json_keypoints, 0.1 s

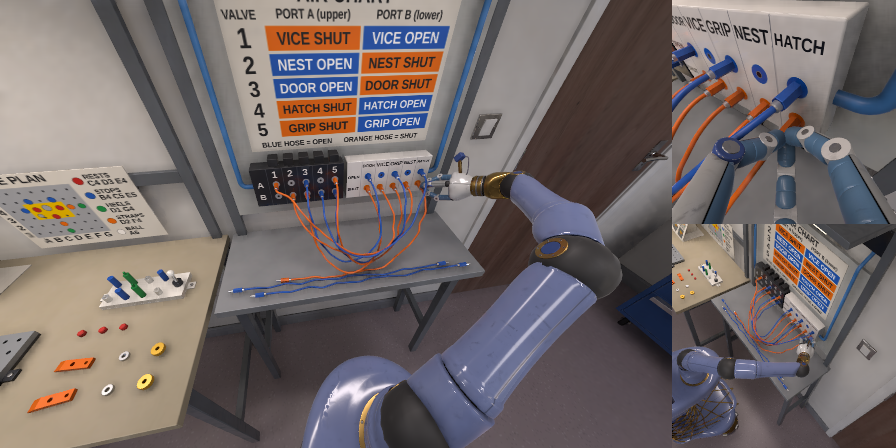R 626 -284 206, 73 56 -40, 33 -79 -51, 0, tips 0 -6 146, 8 4 148, -6 6 147. Base. Head -10 41. Camera 23 136 617, 74 -13 -66, -18 -98 0
{"arm": {"points": [538.5, -350.2, 253.2, 622.9, -275.6, 210.7, 629.5, -291.5, 200.5], "thumb": [0.0, -6.5, 145.7], "index": [8.2, 4.1, 147.6], "middle": [-5.6, 6.1, 146.9]}, "base": [0.0, 0.0, 0.000], "head": [-0.176, 0.717]}

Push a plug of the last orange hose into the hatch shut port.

{"arm": {"points": [536.1, -348.7, 251.9, 620.5, -274.1, 209.1, 627.0, -290.1, 198.9], "thumb": [0.0, -2.3, 143.7], "index": [8.0, 2.3, 147.2], "middle": [-0.2, -2.1, 142.4]}, "base": [-0.1, 0.0, 0.000]}
